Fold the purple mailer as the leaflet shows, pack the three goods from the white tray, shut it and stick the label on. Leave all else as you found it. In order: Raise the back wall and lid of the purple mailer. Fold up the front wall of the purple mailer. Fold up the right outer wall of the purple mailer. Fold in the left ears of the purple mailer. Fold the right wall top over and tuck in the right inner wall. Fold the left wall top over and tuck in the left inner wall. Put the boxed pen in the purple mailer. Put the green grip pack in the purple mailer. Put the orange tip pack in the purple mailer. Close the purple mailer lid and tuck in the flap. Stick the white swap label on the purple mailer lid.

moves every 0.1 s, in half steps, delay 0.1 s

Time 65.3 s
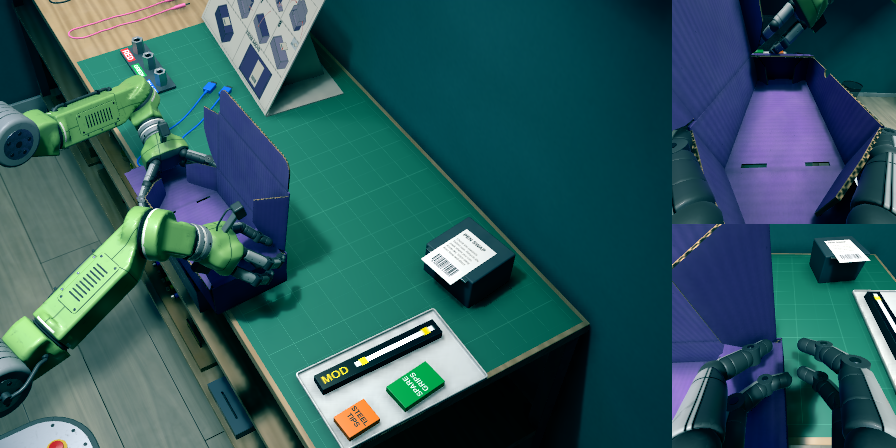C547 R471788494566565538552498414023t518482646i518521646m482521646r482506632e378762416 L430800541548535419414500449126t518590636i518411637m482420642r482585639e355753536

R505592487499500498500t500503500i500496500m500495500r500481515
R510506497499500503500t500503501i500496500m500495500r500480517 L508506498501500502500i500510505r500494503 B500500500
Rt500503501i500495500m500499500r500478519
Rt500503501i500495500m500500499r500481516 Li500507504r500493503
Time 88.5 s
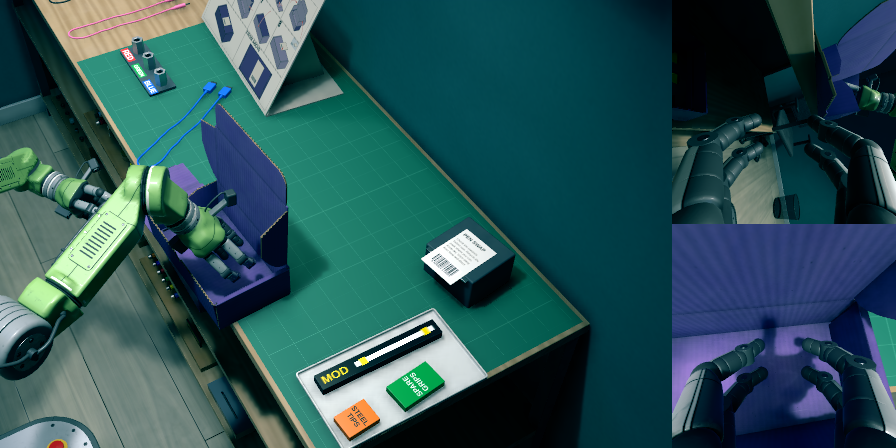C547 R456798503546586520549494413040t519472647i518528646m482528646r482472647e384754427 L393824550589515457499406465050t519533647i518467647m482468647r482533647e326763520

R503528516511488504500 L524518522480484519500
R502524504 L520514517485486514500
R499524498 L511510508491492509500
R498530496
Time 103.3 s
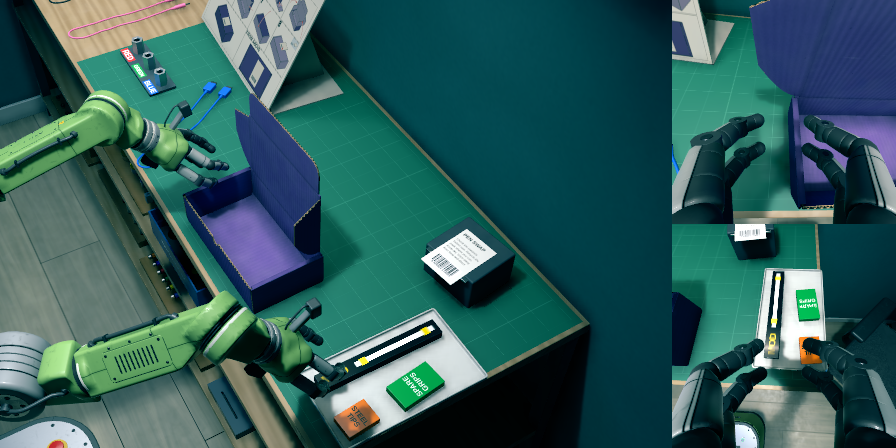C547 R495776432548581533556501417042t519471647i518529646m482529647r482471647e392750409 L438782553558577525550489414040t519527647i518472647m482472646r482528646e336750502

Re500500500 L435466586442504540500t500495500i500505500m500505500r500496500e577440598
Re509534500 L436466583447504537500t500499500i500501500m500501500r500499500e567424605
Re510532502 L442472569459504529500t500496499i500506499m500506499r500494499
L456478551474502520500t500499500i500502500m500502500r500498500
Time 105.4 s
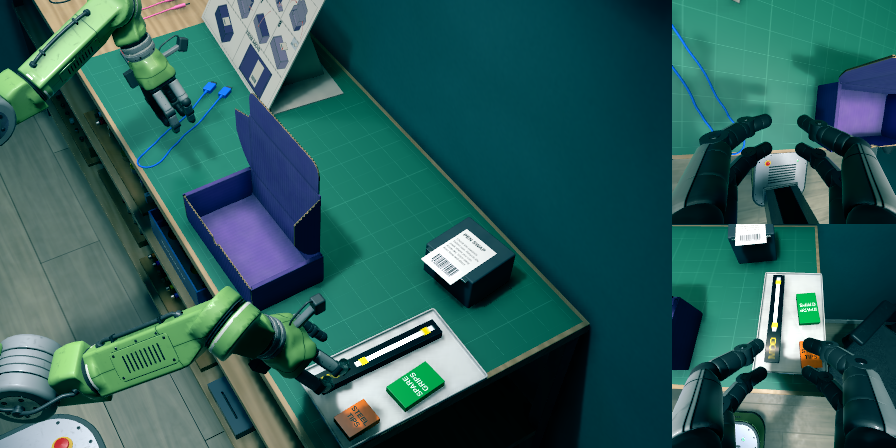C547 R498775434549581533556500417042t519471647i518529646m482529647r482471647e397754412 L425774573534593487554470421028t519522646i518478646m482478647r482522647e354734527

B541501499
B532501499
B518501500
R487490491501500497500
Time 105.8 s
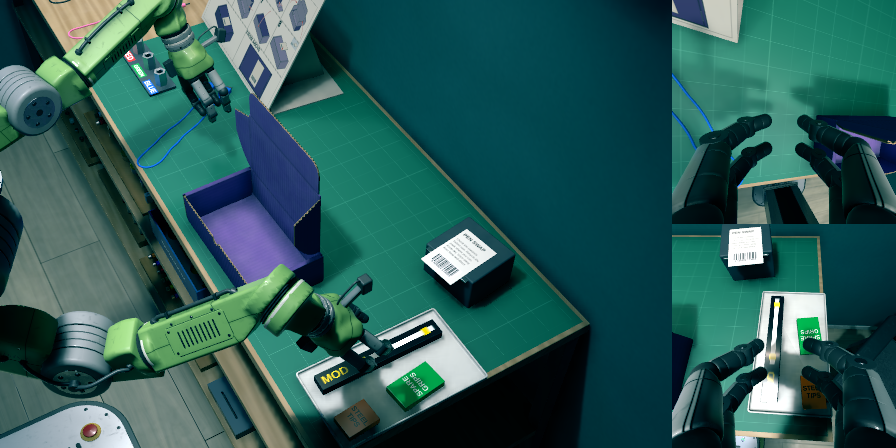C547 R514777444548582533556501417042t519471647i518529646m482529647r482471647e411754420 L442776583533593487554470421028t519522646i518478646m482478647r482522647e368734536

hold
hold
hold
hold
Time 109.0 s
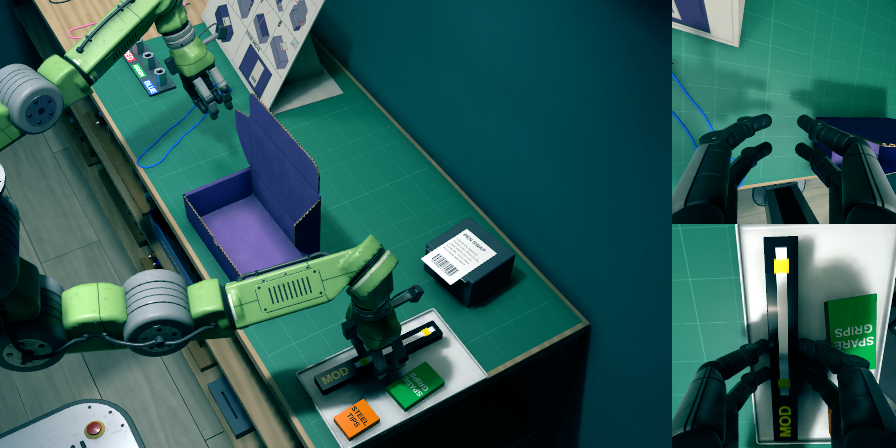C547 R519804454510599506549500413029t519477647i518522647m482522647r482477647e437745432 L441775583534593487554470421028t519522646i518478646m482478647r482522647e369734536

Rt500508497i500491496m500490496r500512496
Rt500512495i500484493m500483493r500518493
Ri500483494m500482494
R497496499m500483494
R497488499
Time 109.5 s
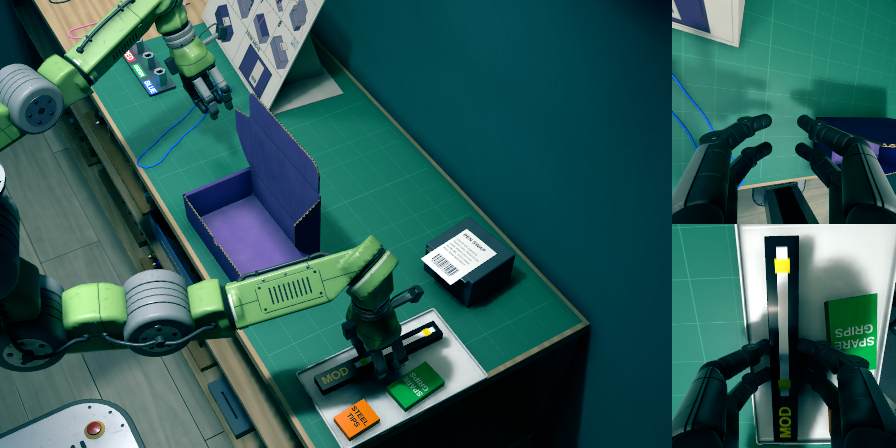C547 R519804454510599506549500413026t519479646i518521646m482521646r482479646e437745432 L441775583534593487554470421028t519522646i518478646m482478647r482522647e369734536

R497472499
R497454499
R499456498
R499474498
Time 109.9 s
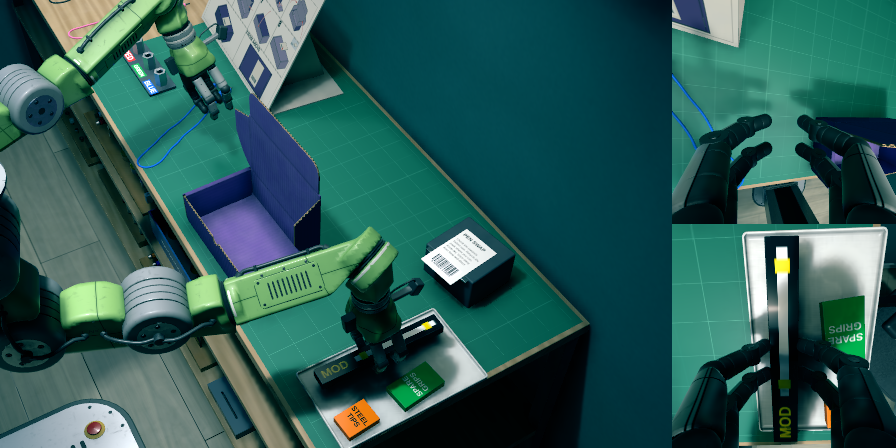C547 R519798454511599506549500413026t519479646i518521646m482521646r482479646e437743432 L441775583534593487554470421028t519522646i518478646m482478647r482522647e369734536

hold
hold
hold
hold
hold
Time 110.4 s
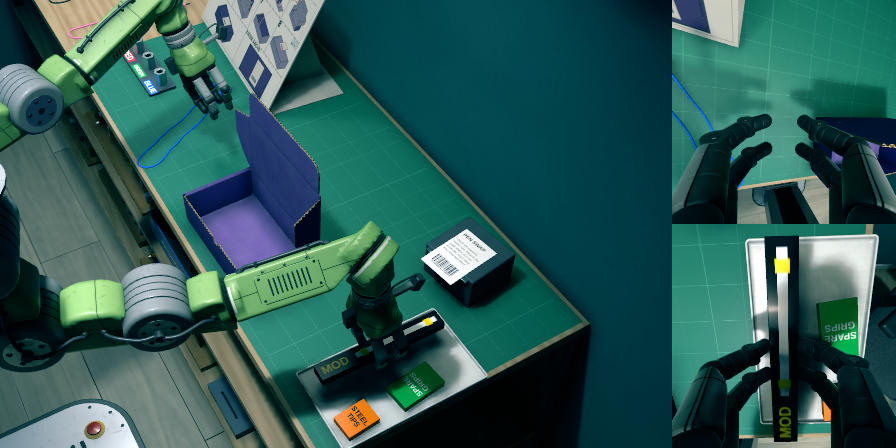C547 R519796454510599506549500413026t519479646i518521646m482521646r482479646e438742432 L441775583534593487554470421028t519522646i518478646m482478647r482522647e369734536

R497496499
L497498499
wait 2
R496474500500490500500
R490448498500476500500
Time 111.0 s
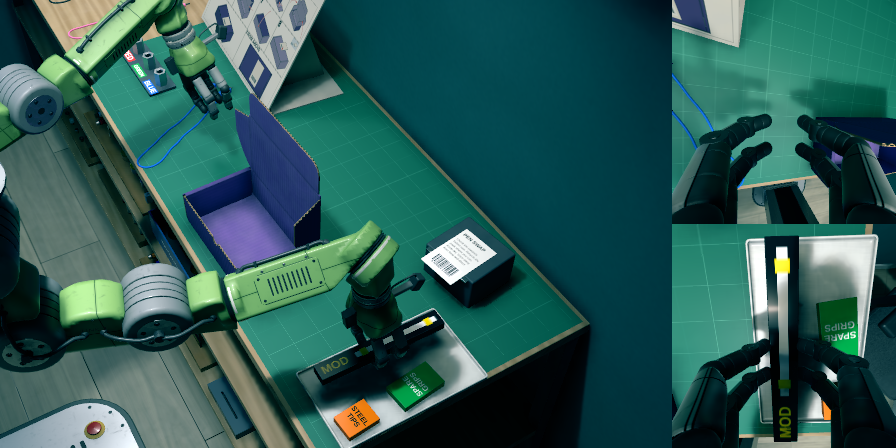C547 R519796454510599506550500413026t519479646i518521646m482521646r482479646e438741432 L441775583534593487554470421028t519522646i518478646m482478647r482522647e368734536

R477432498500452500500e495484498
R460438500500434500500e487492495
R449452501500422500500e479500495
R442470500500420500500
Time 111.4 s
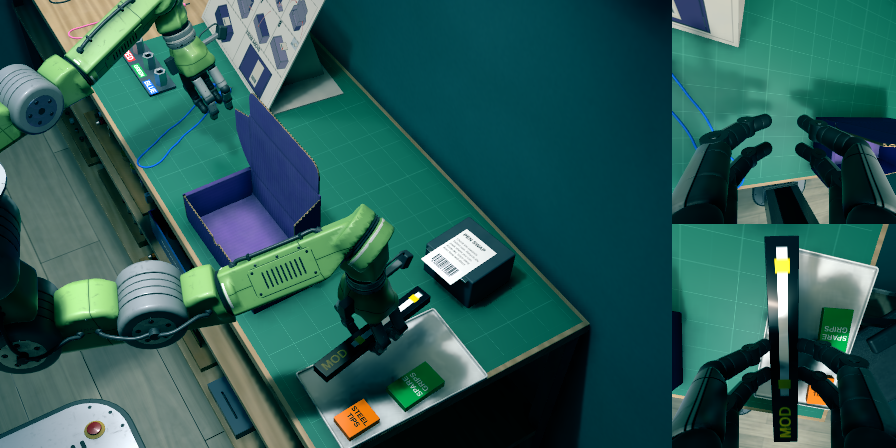C547 R513784454508599509577499436026t519479646i518521646m482521646r482479646e434740431 L441775583534593487554470421028t519522646i518478646m482478647r482522647e368734536

R438486501499418503500
R436494502499418503500
R436498507499420503500
R436498509499420503500
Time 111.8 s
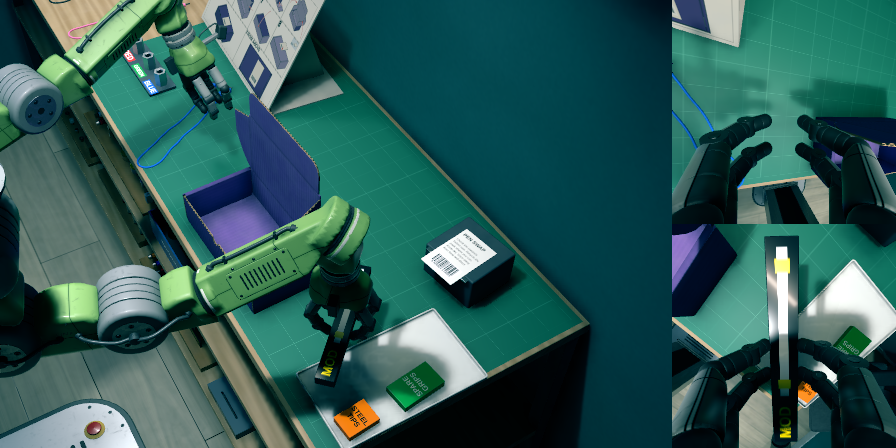C547 R503781454503599512598499481026t519479646i518521646m482521646r482479646e429741430 L441775583534593487554470421028t519522646i518478646m482478647r482522647e368734536

R431498518499418503500
R426498526501422502500
R415500544501438502500
R407500564499458503500
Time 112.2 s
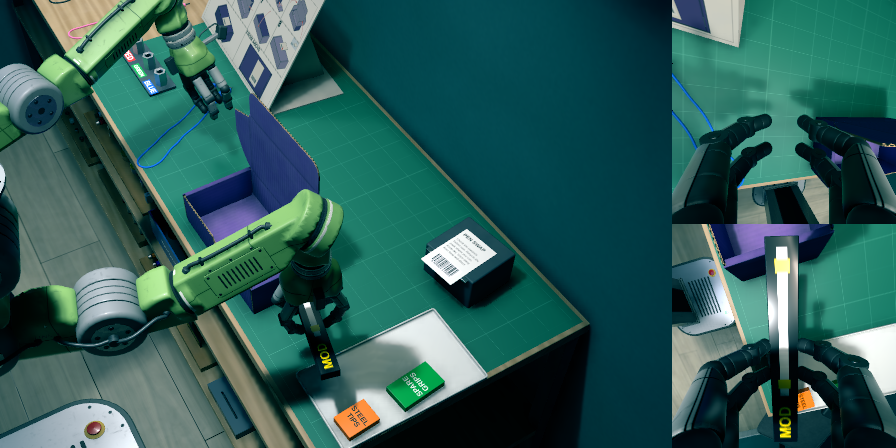C547 R487780459496599511591499541026t519479646i518521646m482521646r482479646e418742430 L441775583534593487554470421028t519522646i518478646m482478647r482522647e369734536

R406502584499478503500e453504514
R414502601e465506519 L497498499
R426502612e486506529 Le501500502
R439500620e500500540 Le501496502
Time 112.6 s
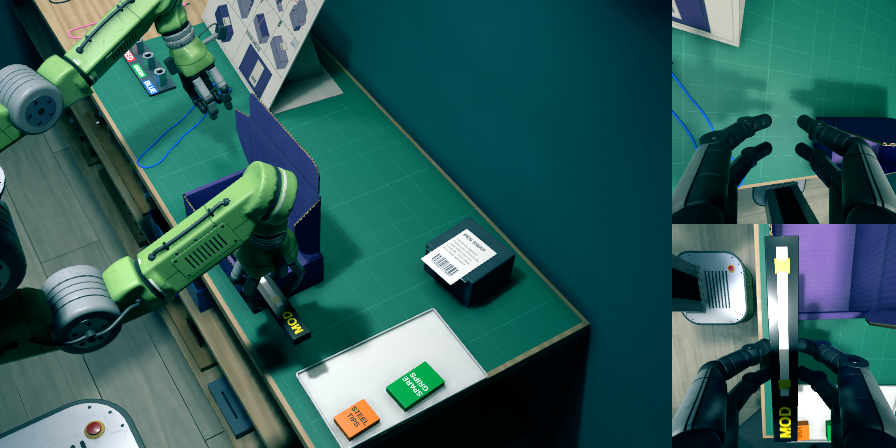C547 R471780474495599510585499553026t519479646i518521646m482521646r482479646e411743432 L441775583534593487554470421028t519522646i518478646m482478647r482522647e369734536

R455502625
R467502628
R479504620
R485508605
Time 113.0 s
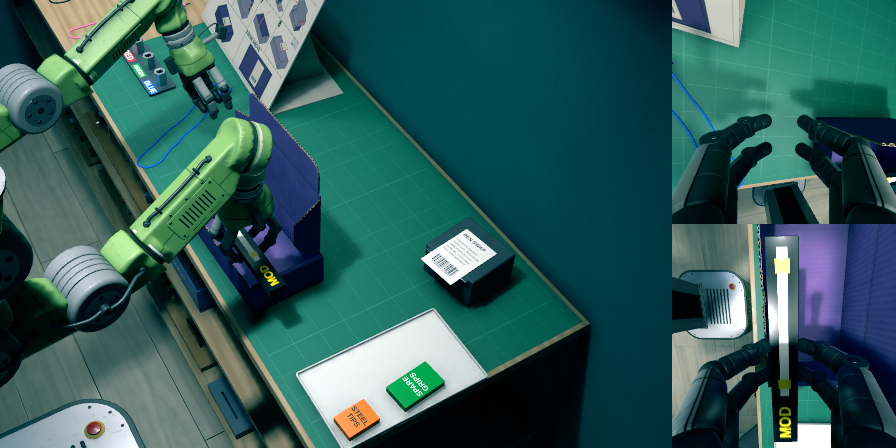C547 R461781502494599509585501553026t519479646i518521646m482521646r482479646e414741445 L441775583534593487554470421028t519522646i518478646m482478647r482522647e369734536

R492528575
R498552546
R504578522
R507590510t500508497i500488496m500487496r500513496
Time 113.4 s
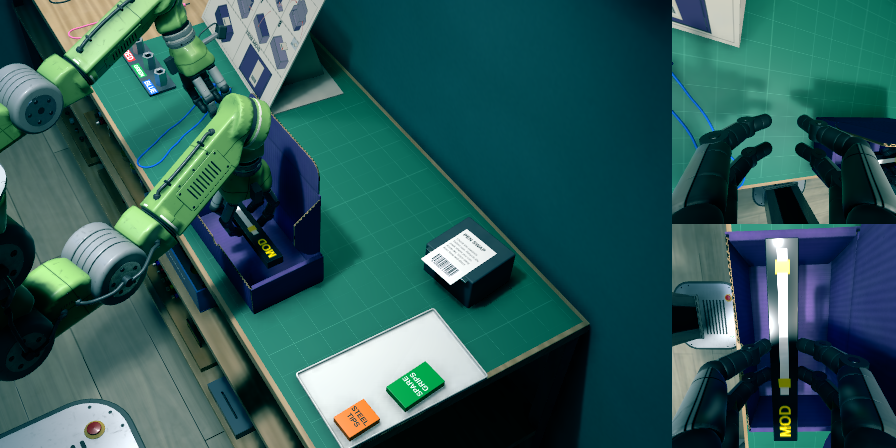C547 R460789516493599509585501553026t519479646i518521646m482521646r482479646e416745452 L441775584534593487554470421028t519522646i518478646m482478647r482522647e368734536

R506584504t500503499i500496499m500496499r500504499
R505562502t500499500i500501500m500501500r500499500
R503532501t500499500i500501500m500501500r500499500
R501512497t500498500i500501500m500501500r500499500
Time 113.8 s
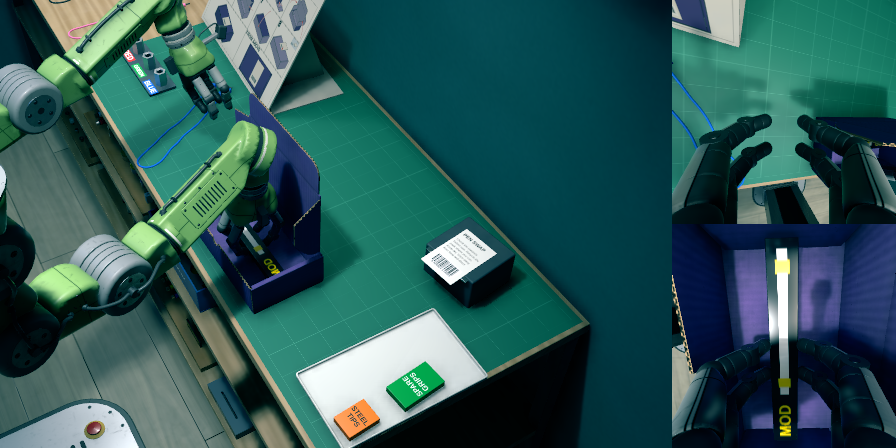C547 R462804517493599510585501553030t519477647i518523646m482523646r482477647e417750452 L441775583534593487554470421028t519522646i518478646m482478647r482522647e368734536

Rt500498500i500502500m500502500r500498500
Rt500497500i500503500m500503500r500497500
hold
Ri500501500
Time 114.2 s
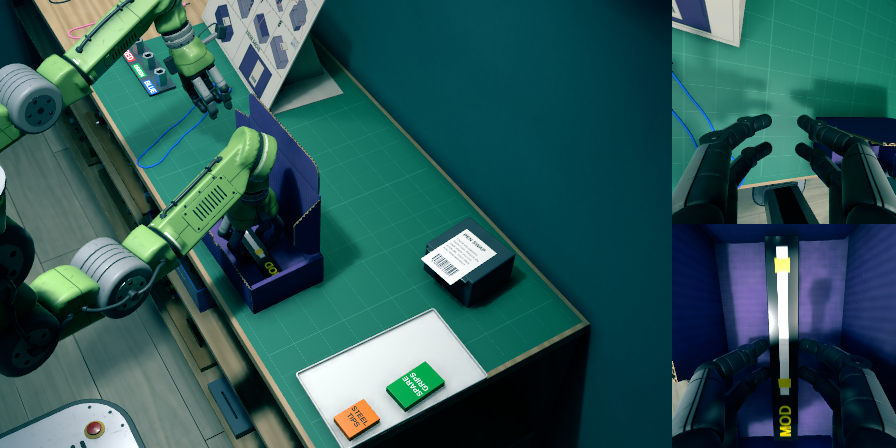C547 R462804517493599510585500553034t519475647i518525646m482525647r482475647e417751452 L441775583534593487554470421028t519522646i518478646m482478647r482522647e368734536

L500498496
hold
Rr500499500
hold
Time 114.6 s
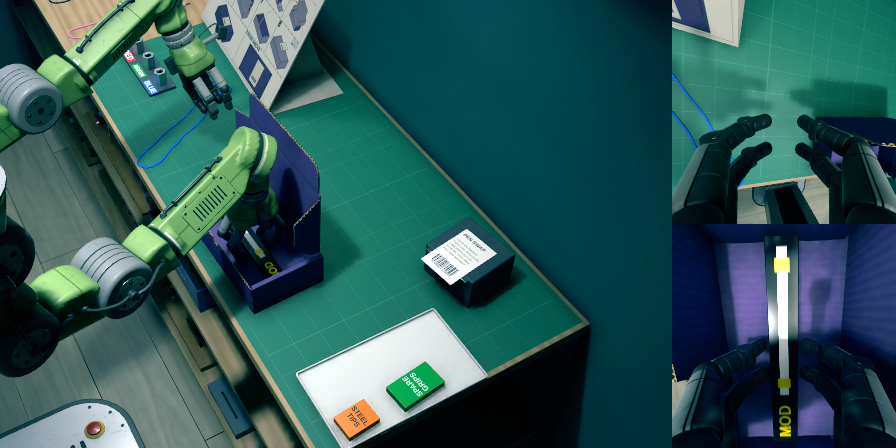C547 R462804517494599510585500553036t519474647i518526646m482526646r482474646e417751452 L441775583534593487554470421028t519522646i518478646m482478647r482522647e368734536

R499500498
hold
R502498499504500494500
R505496502510500484500
R509494505515500477500
R512492505516500474500r500501500
R512492505518500473500
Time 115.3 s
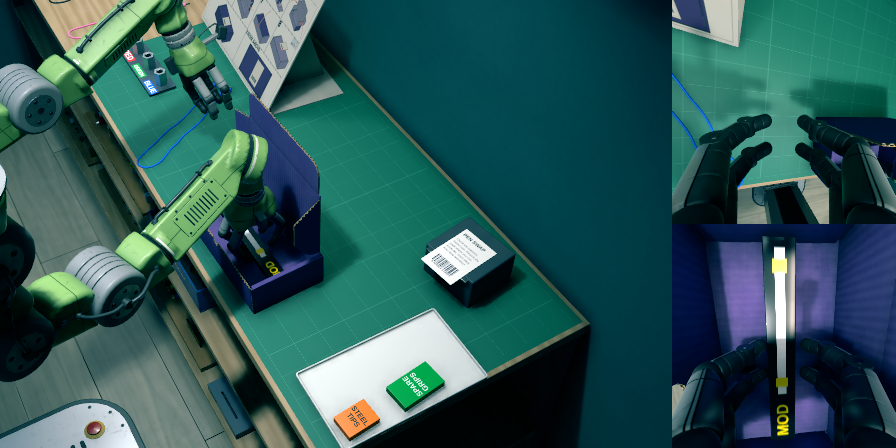C547 R464803518505598517584487553037t519473647i518526646m482526646r482473646e412755448 L441775583534593487554470421028t519522646i518478646m482478647r482522647e368734536

R512492505518500473500
R505486502514500478500
R496476496
R487462491503500496500 L499498498
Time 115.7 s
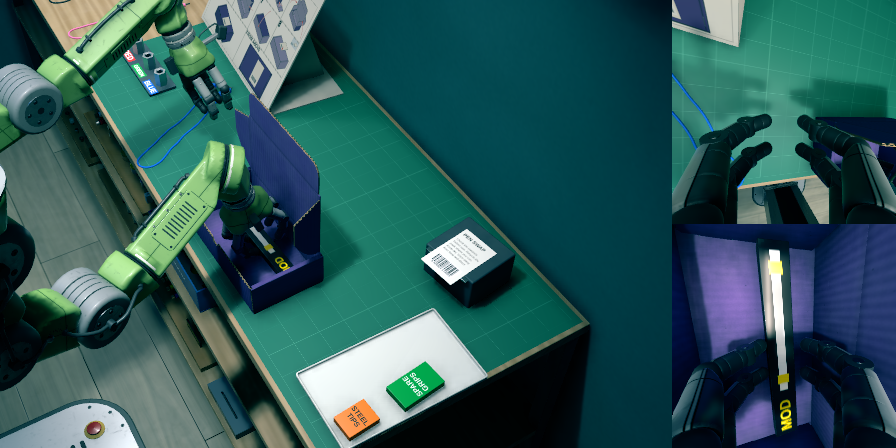C547 R466802520519595526581469550037t519473647i518526646m482526646r482474646e408759443 L441775583534593487554470421028t519522646i518478646m482478647r482522647e368734536

R486450489i500501500m500501500
R482436486499500503500t500494500i500506500m500506500r500494500
R478422482496498504500t500489500i500511500m500512500r500489500
R477422471492498506500t500485500i500516500m500516500r500484500
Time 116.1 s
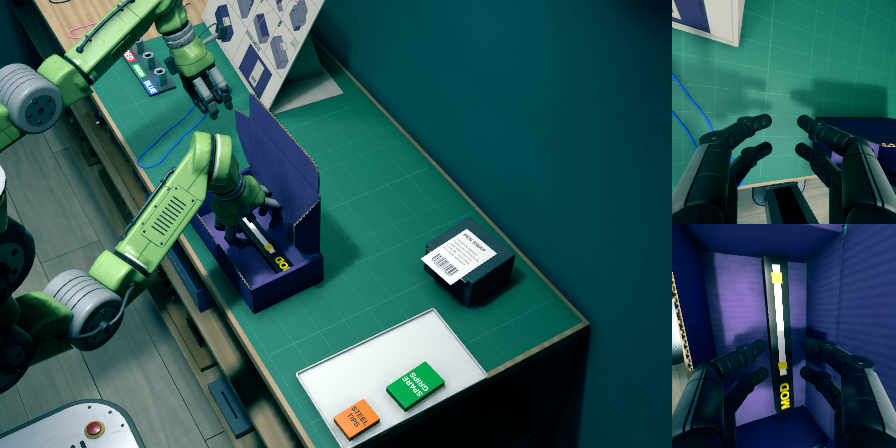C547 R463792518521594527580468550040t519472647i518528646m482528646r482473646e406757442 L441775583534593487554470421028t519522646i518478646m482478647r482522647e369734536

R481440453489498510500t500483500i500518500m500517500r500482500
R487466428485496514500t500483500i500518500m500518500r500482500
R492488403480494519500
R499498385479494521500
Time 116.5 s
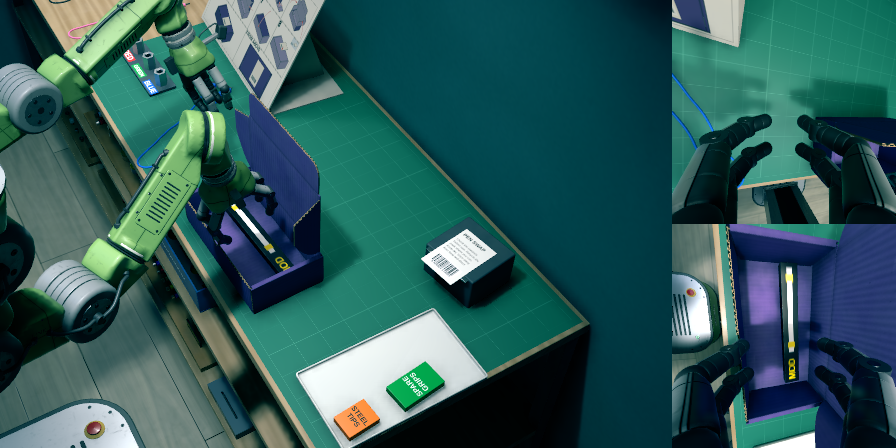C547 R459780507513597520581478554085t519449647i518550647m482550647r482450647e405749438 L441775583534593487554470421028t519522646i518478646m482478647r482522647e369734536

R508502376478496522500e500480469
R520502374480496519500e506484475
R538502379485496514500i500501500
R556502388489498510500
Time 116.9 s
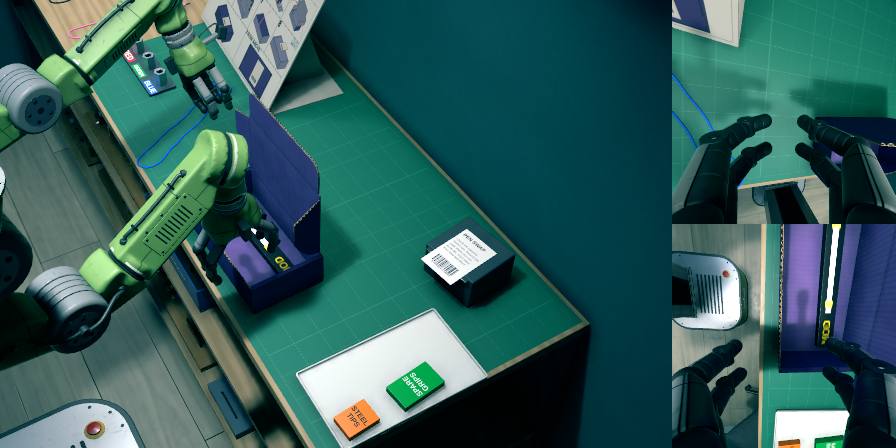C547 R461780485501600509581494558092t519446647i518554646m482554647r482446647e405746433 L441775583534593487554470421028t519522646i518478646m482478647r482522647e369733536

R574504397
R591502408
R602506423
R610508434
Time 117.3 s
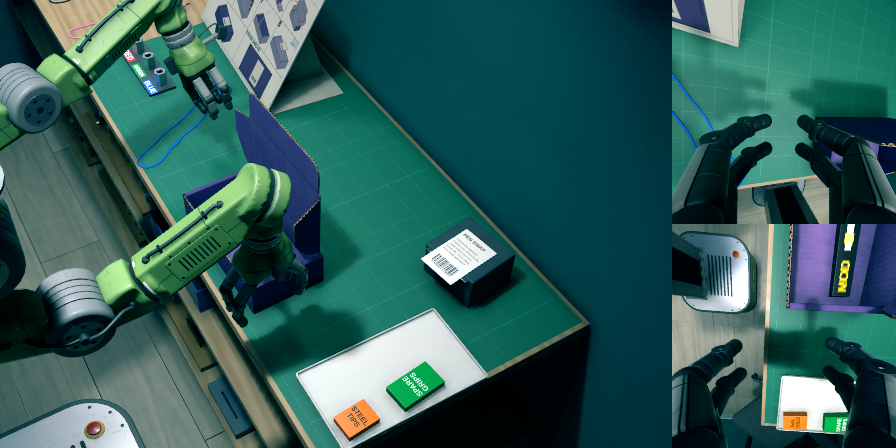C547 R477780462496600505580500559092t519446647i518554647m482554647r482446647e415743430 L441775583534593487554470421028t519522646i518478646m482478647r482522647e368733536

R615508443e586482502 Le501502502
R617508449e591470500 L499498498
R619508452e593470499
R619510452
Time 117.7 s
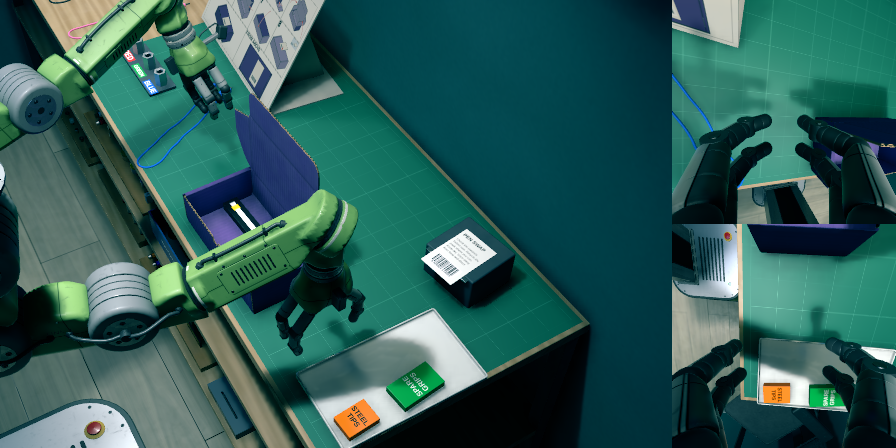C547 R498782453495600504580501559093t519446647i518554647m482554647r482446647e429739431 L441775583534593487554470421028t519522646i518478646m482478647r482522647e368733536

R619508452
R614514455
R601526461
R576538469
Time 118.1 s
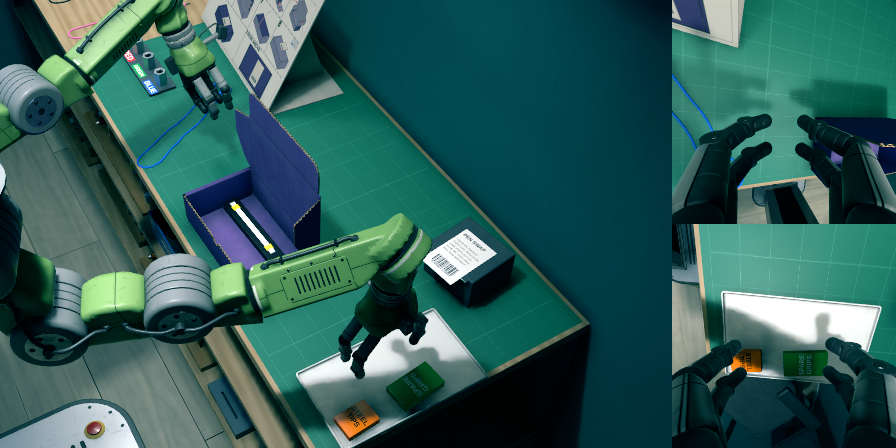C547 R524786443495600504580502559093t519446647i518554647m482554647r482446647e454732429 L442775583534593487554470421028t519522646i518478646m482478647r482522647e368734536

R548546479
R522540489
R506520495
R499504498
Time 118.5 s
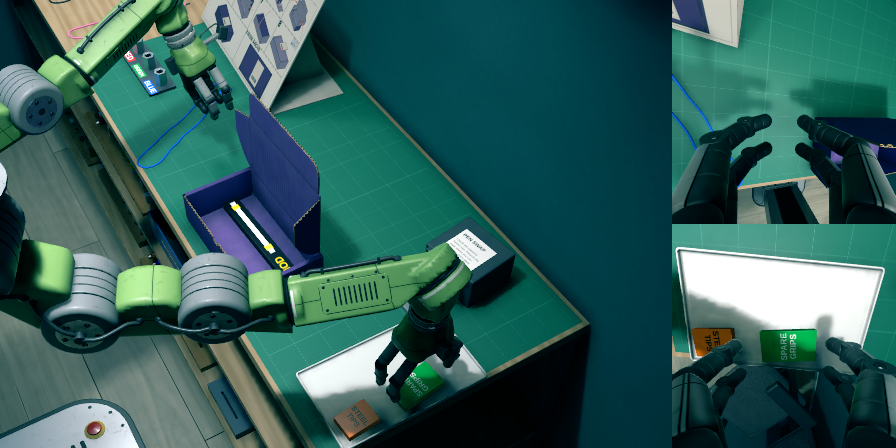C547 R534794439495600504580501559093t519446647i518554647m482554647r482446647e459732428 L442775583534593487554470421028t519522646i518478646m482478647r482522647e368734536

hold
hold
hold
hold
R496498502 L496500502
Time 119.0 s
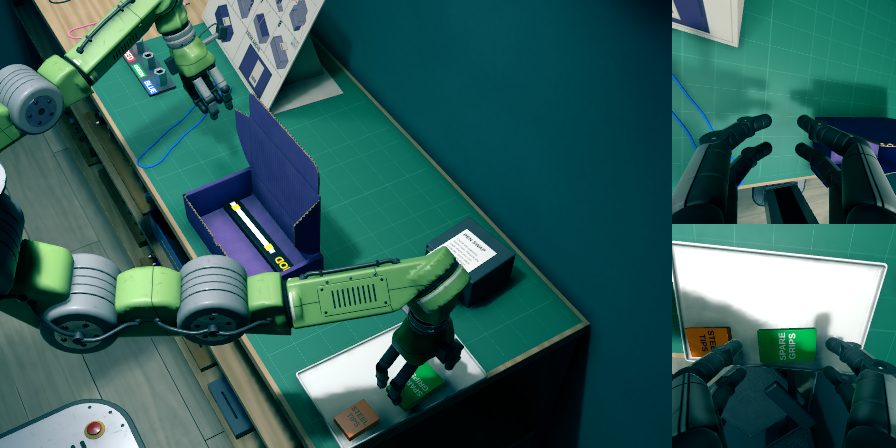C547 R534794439496600504580500559093t519446647i518554647m482554647r482446647e459733428 L441775583534593487554470421028t519522646i518478646m482478647r482522647e368734536

hold
hold
hold
R503516505
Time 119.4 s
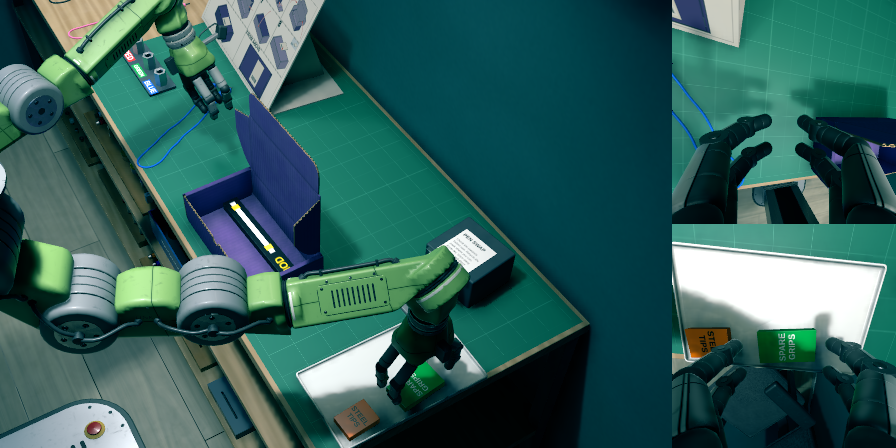C547 R534794439497600504580500559093t519446647i518554647m482554647r482446647e459733428 L441775583534593487554470421028t519522646i518478646m482478647r482522647e368734536

R505536511
R504544509500498500500
R500538504
R498526501
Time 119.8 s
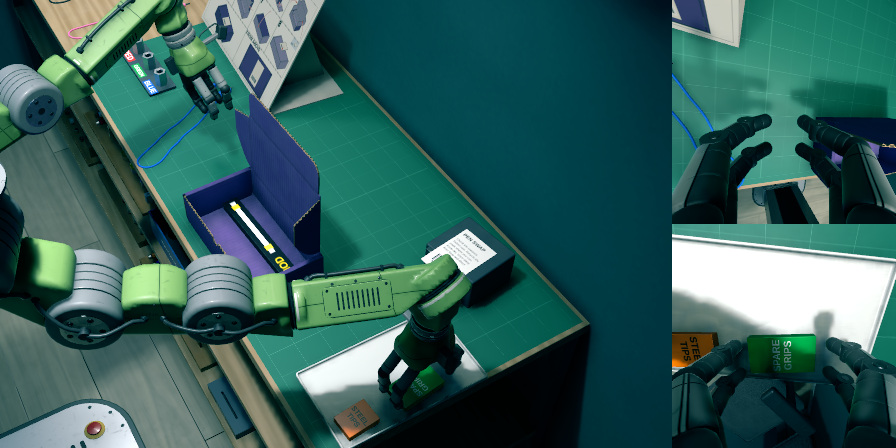C547 R535801441496600504580501560093t519446647i518554647m482554647r482446647e460733429 L441775583534593487554470421028t519522646i518478646m482478647r482522647e368734536

R496516500t500503500i500497500m500497500r500503500
R497506499t500509500i500491500m500492500r500508500
R497502499t500502500i500498500m500498500r500502500
Rt500504500i500493501m500491501r500508501
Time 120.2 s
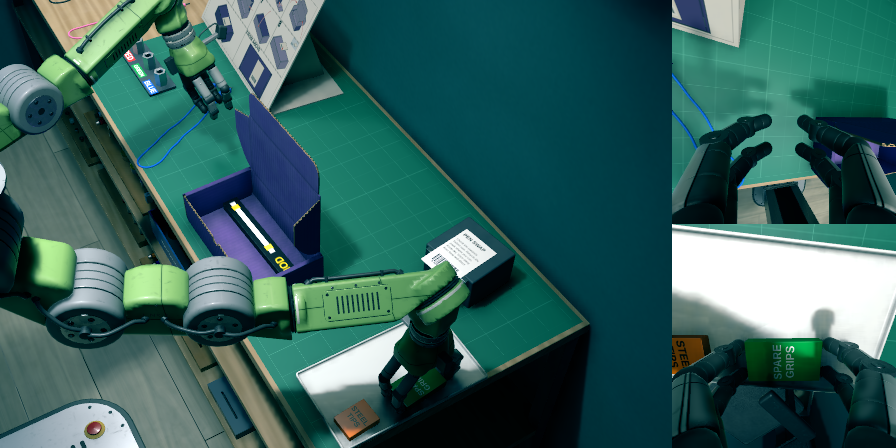C547 R535804441497600504580500560083t519451647i518550646m482551646r482450646e460735429 L441775583534593487554470421028t519522646i518478646m482478647r482522647e368734536

Rt500508500i500486500m500486500r500514500
Rt500511500i500482500m500482500r500518500
Ri500484499r500517499 L499498498
hold
Rt500510499m500486499
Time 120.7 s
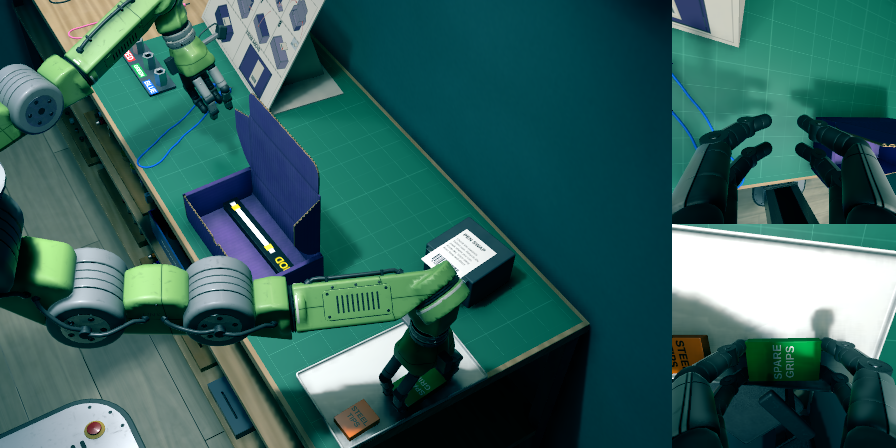C547 R535804441497600504580500560079t519452647i518547647m482547647r482452647e460735429 L441775583534593487554470421028t519522646i518478646m482478647r482522647e368734536

R495494498
R496482500
R497462499
R497452499
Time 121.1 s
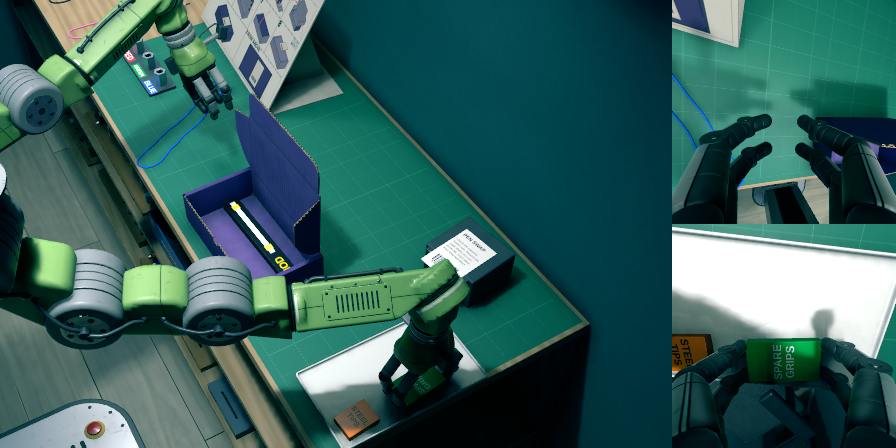C547 R535802441497600504580500560079t519452647i518547647m482547647r482452647e460734429 L441775583534593487554470421028t519522646i518478646m482478647r482522647e368734536

R496464500
R496484500
R496496500500500500500
hold
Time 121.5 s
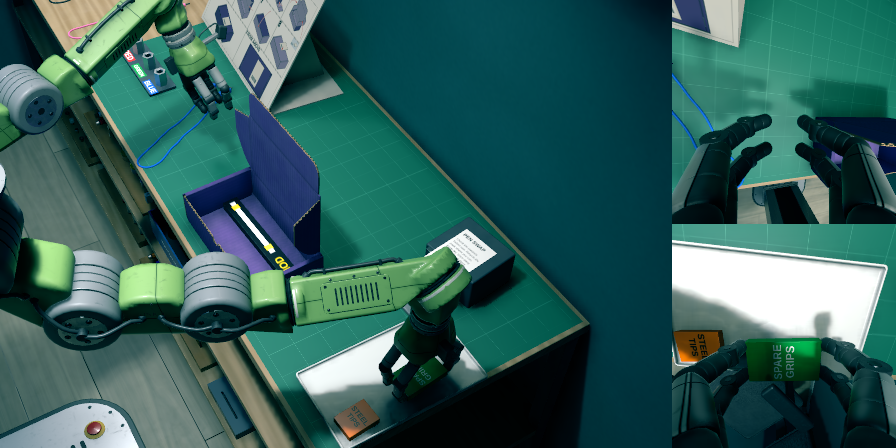C547 R535797441497600504580500560079t519452647i518547647m482547647r482452647e460732429 L441775583534593487554470421028t519522646i518478646m482478647r482522647e368734536

hold
R496474500500502500500e503496501
R492450502500506500500e500492500
R476430505500520500500
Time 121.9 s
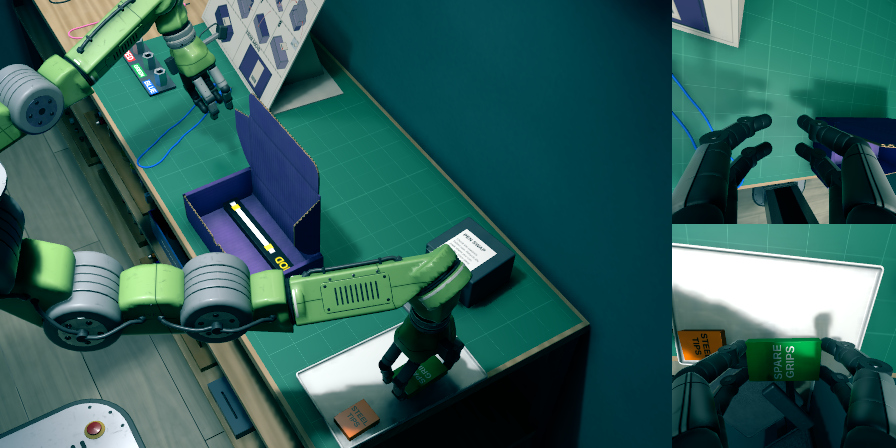C547 R535794441497600504581500559079t519452647i518547647m482547647r482452647e460732429 L441775583534593487554470421028t519522646i518478646m482478647r482522647e368734536

R454430511500536500500
R425446519500554500500
R405468525501566502500
R396486524502574504500
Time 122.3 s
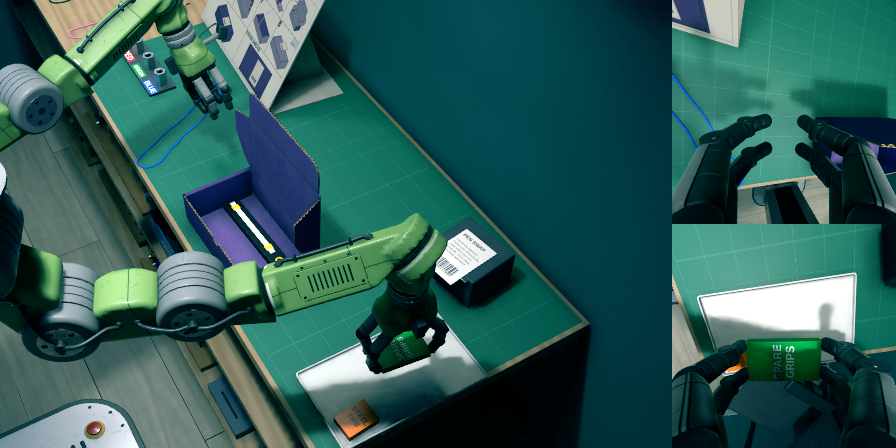C547 R521782445500600505596499528079t519452647i518547647m482547647r482452647e446733429 L441775583534593487554470421028t519522646i518478646m482478647r482522647e368734536

R399494525502576504500
R401498526500578504500
R405498529500578504500e416508501
R406498535500578504500e423514502
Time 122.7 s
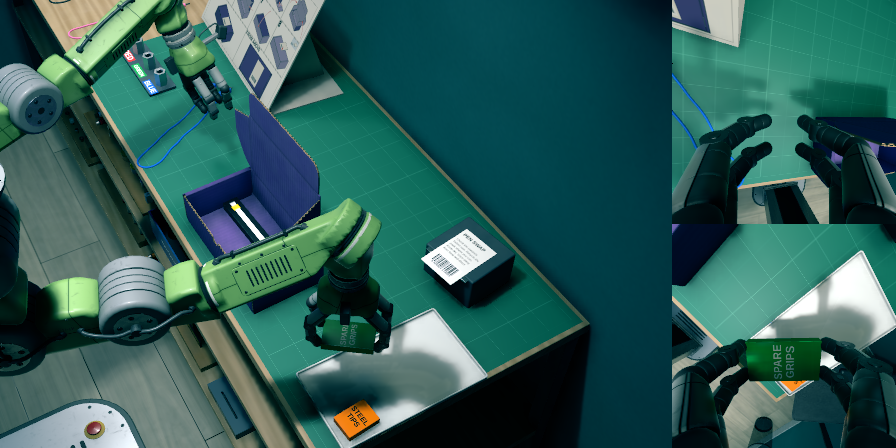C547 R504780449502600505598499481079t519452647i518547647m482547647r482452647e432735429 L441775583534593487554470421028t519522646i518478646m482478647r482522647e369734536

R406500544501576502500e428522504
R407500559501576502500
R407500573502574504500
R414498587502564504500
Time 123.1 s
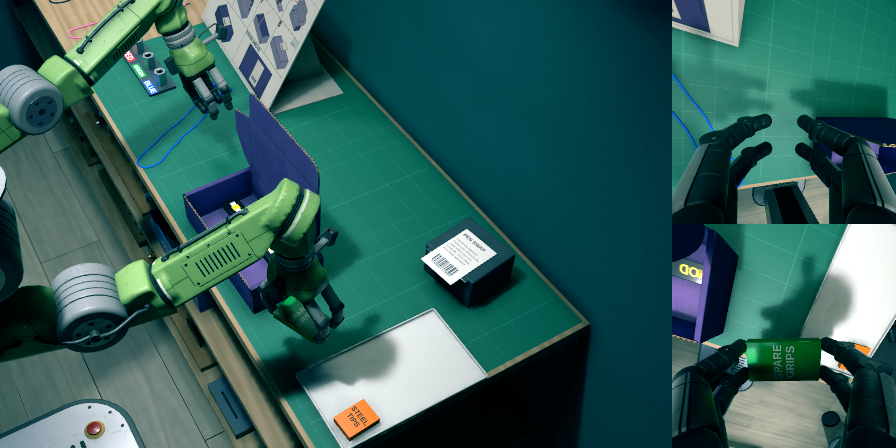C547 R483780461505600504570499429079t519452647i518547647m482547647r482452647e412740430 L441775583534593487554470421028t519522646i518478646m482478647r482522647e369734537

R419502598500548504500
R427502605499526503500
R432500611501510502500
R433500613
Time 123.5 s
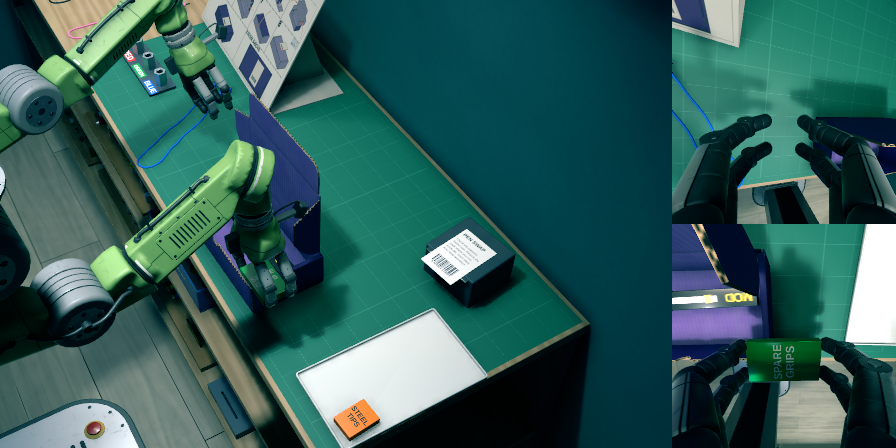C547 R469780482505600502553499415079t519452647i518547647m482547647r482452647e408741435 L441775583534593487554470421028t519522646i518478646m482478647r482522647e369734537

R433500613
R434498611
R434500611
R440506605
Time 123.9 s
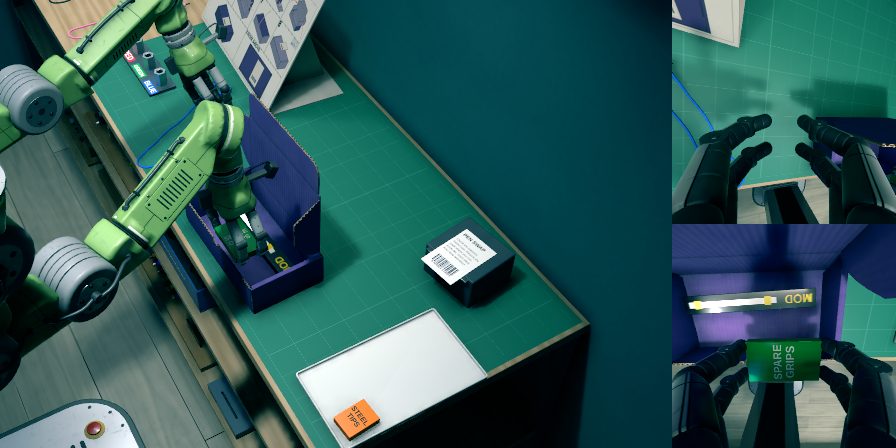C547 R455780505505600502553499415079t519452647i518547647m482547647r482452647e408738444 L441775583534593487554470421028t519522646i518478646m482478647r482522647e369734536

R446516594
R462538572
R477562549
R494584525
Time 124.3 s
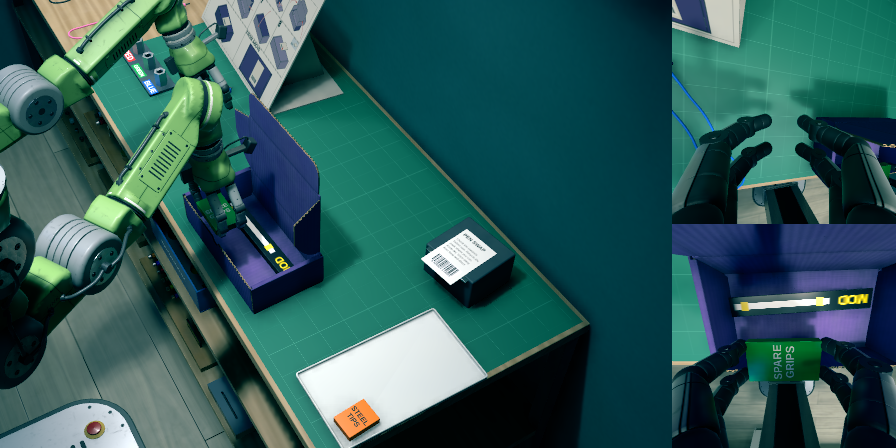C547 R447788521504600502553499415079t519452647i518547647m482547647r482452647e408739453 L441775584534593487554470421028t519522646i518478646m482478647r482522647e369734536

R503592510t500507500i500489500m500489500r500512500
R507582501t500502500i500496500m500496500r500504500
R505558502t500499500i500501500m500501500r500499500
R503530501t500499500i500501500m500501500r500499500
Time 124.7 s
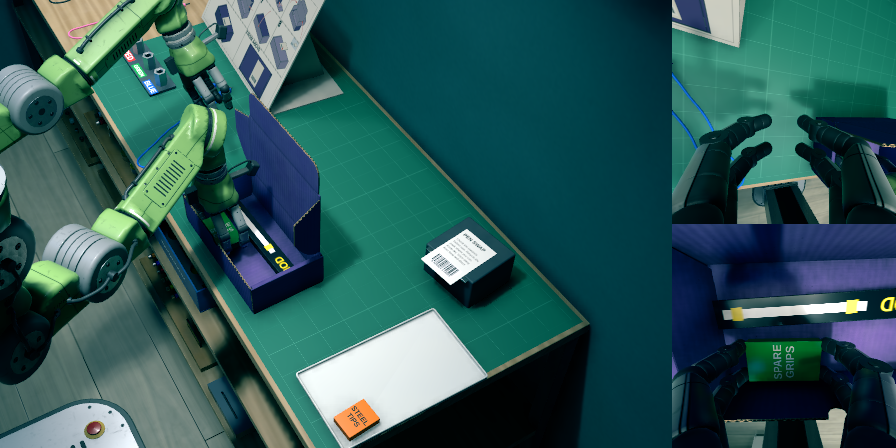C547 R448804523504600502553500415082t519451647i518549647m482548647r482451647e408745454 L441775583534593487554470421028t519522646i518478646m482478647r482522647e369734536

R501512497t500499500i500502500m500502500r500499500
Rt500498500i500502500m500502500r500498500
Rt500497500i500503500m500503500r500497500
Ri500502500r500497500
Ri500501500m500504500r500497500
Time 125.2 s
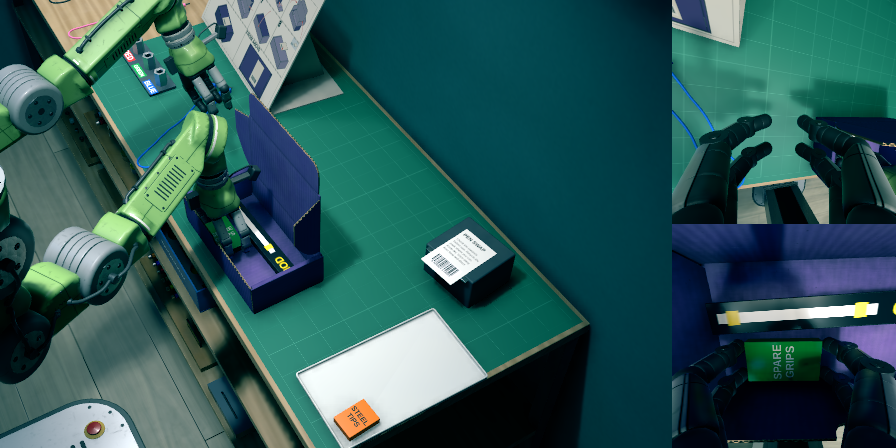C547 R448805523504600503553500415089t519448647i518552647m482550647r482447647e408746454 L441775583534593487554470421028t519522646i518478646m482478647r482522647e369734537

L500498496
Rm500505500
L500498496
Rm500505500
L501498497
hold
R500490496
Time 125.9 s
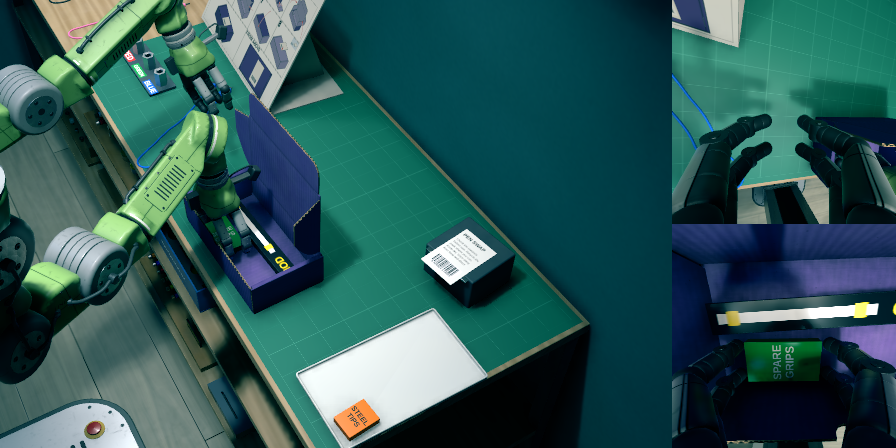C547 R448805523504600503553500415089t519447647i518552647m482553647r482446647e408746454 L441775583534593487554470421028t519522646i518478646m482478647r482522647e369734536

R498466496r500500501
R498434496t500505500i500495500m500494500r500506500
R497408495t500506500i500490500m500488500r500511500
R500402491t500509500i500496500m500489500r500510500e504460504
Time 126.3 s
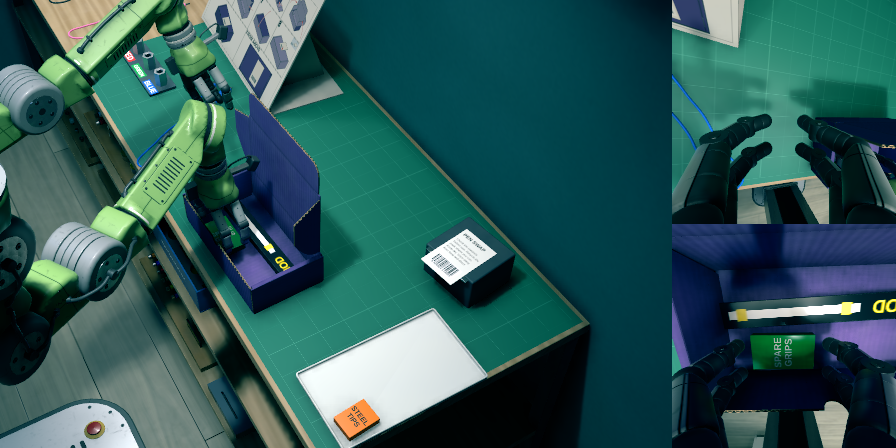C547 R448793523505600503553500415080t519451647i518548647m482549647r482452647e408741454 L441775583534593487554470421028t519522646i518478646m482478647r482522647e369734536

R504412485i500496500m500495500r500504500e505466502
R514436466498496501500t500499500i500497500m500497500r500503500
R528464439498492501500t500498500
R540488413498482501500t500501500
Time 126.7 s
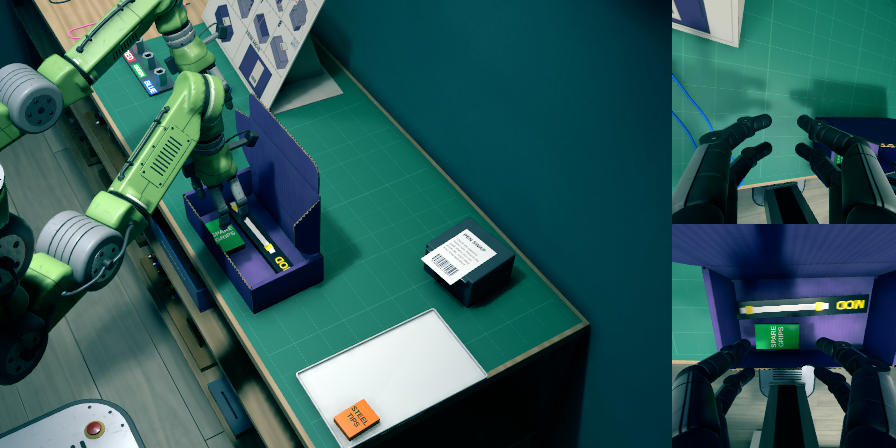C547 R450780519505600503554500416073t519455647i518544647m482543647r482457647e409736453 L441775583534593487554469421028t519522646i518478646m482478647r482522647e369734536

R548498394500468500500i500496500m500495500r500504500
R554502384500456500500t500507500i500490499m500489499r500511499
R559502380498446501500t500501500i500498500m500499500r500502500
R562502382497440499500i500503500m500504500r500496500
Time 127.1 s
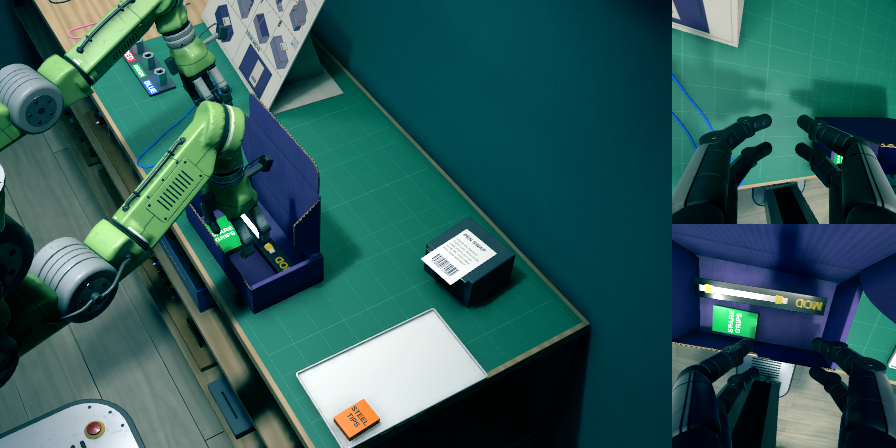C547 R462780495503600505576501435061t519459647i518537647m482536646r482464646e408739439 L441775583534593487554470421028t519522646i518478646m482478647r482522647e369734536

R564500386497436499500t500498500
R567500387497434499500
R569502388498432501500
R572504389499430498500i500501500
